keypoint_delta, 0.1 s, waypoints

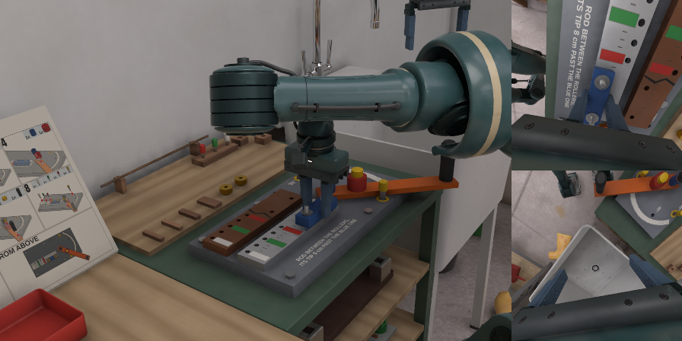R 375 317 1302, 0 100 0, -97 0 -26, 110. L 89 547 993, 0 100 1, -79 0 61, 30. Base. Camera 581, -2 42 91, 100 5 0

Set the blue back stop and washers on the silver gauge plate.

R501500500 L500502500523500483477500518 B500500499
